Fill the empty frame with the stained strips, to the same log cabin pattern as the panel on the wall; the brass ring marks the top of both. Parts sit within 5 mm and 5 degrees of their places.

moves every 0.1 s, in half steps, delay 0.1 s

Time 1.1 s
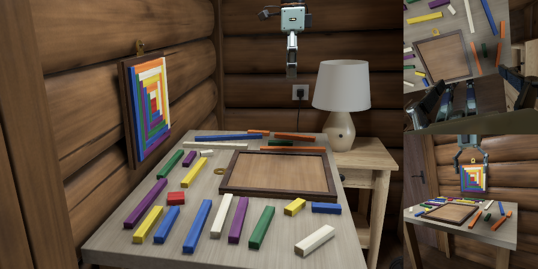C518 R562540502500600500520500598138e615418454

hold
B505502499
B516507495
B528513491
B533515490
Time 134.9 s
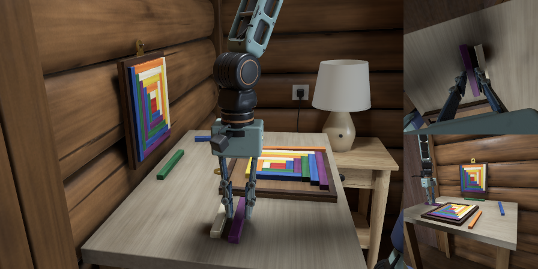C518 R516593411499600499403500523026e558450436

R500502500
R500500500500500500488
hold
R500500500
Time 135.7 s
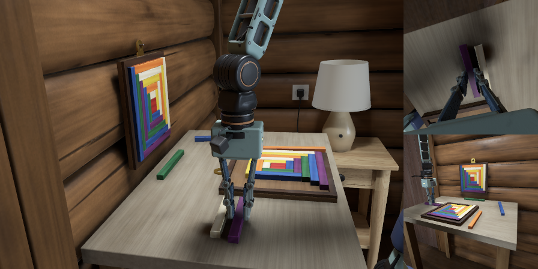C518 R516593411499600499403500523019e558450436

R507464508503510499500
R512462516504520497500
R515470522505528498500
R520480527505534498500
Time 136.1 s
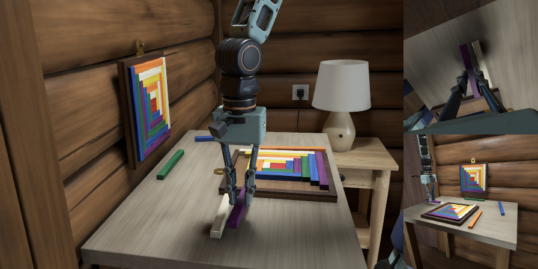C518 R518586413500600501406500533019e561444436

R520490529507536499500
R520492529507536499500
R519496528507534499500
R520496527506534501500
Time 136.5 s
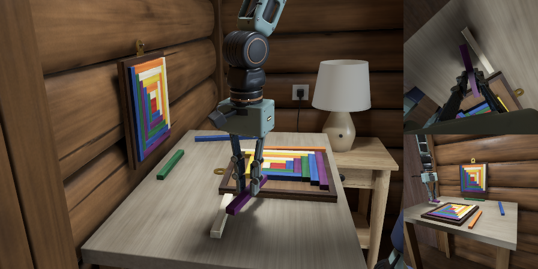C518 R522583419501600506418498557019e565440433

R521498528508536502500
R521500528508536502500
R519500528508534502500
R519500528508534502500
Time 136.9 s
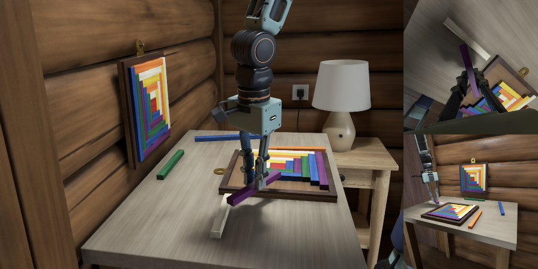C518 R527583426502599511438492578019e567437428

R521500528508534502500
R520500527508534502500
R520500527507534504500
R520500529507534504500
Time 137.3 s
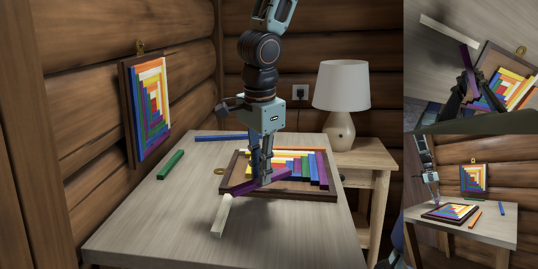C518 R531583431503599515458487590019e568436425

R520500529509534505500
R520500529509536505500
R520500527509534505500
R521500528509534505500
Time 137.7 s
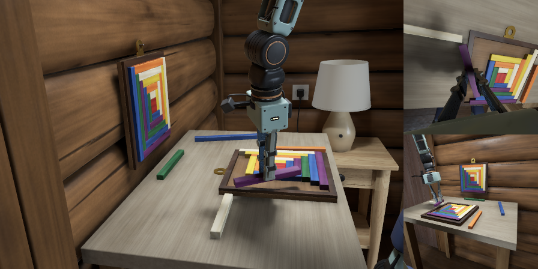C518 R536583438505598521487480597019e569435420

R521502528508534507500
R520502527508534507500
R518504526508530507500
R514504521506524506500
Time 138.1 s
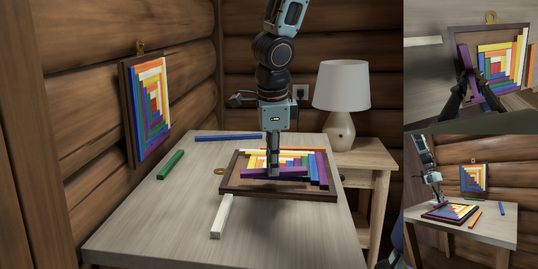C518 R540584444506597524510475596019e569435417

R510504515505518503500
R508504511504512502500
R504504505
hold
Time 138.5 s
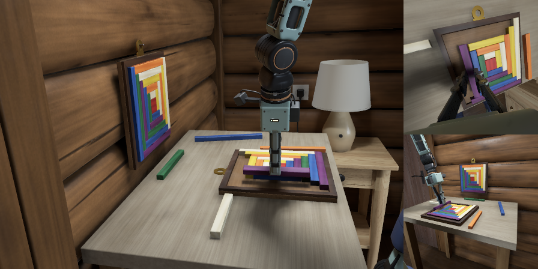C518 R542585447506596526522473594019e568436414

R500500500
hold
R500502500
R498510499
R498520499
R501524503
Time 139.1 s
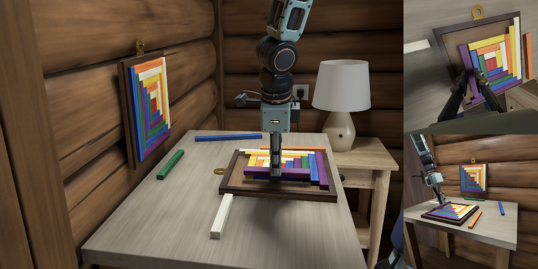C518 R542586447506596527521473594019e567437414

R503520504
R506512506
R506506506
hold
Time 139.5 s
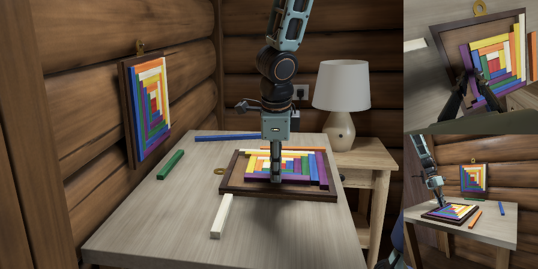C518 R543590447506596527521473594019e564440414

hold
R501500498
R499500497500502500510
R501500498500502500507
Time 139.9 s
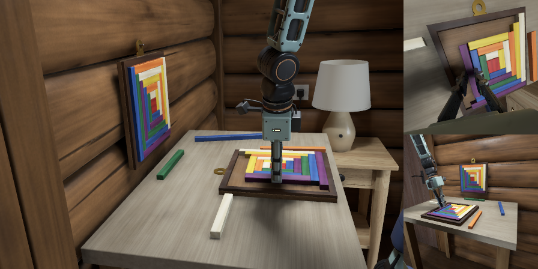C518 R543590448506596527522473594019e564440414

R500500500500500500500
R500500500
hold
R498488499500498500500
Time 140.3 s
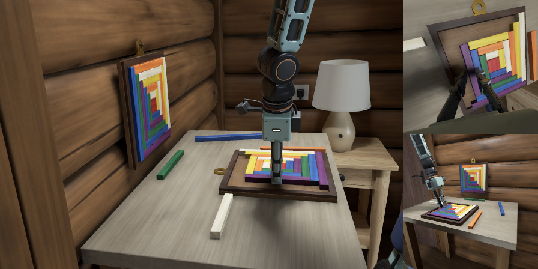C518 R543590447506596527522473594026e564440413

R497478496498496499500
R490478490497488496500
R483486486496478495500
R475490479492472493500e504490530
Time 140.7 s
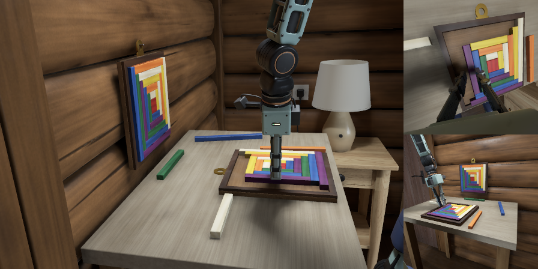C518 R541587446506597526515474595026e566438415

R474494477492468493506e502494535
R472496476492466493500e500498530
R473498474492466493500
R472498476492466493500
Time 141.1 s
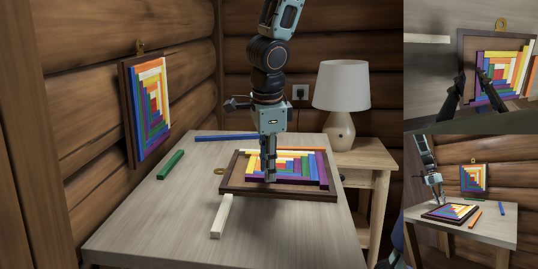C518 R536585441505598521490479597032e567436421

R472500476491466495500
R472502476491466495500
R472502476491466495500
R474500477493466496500
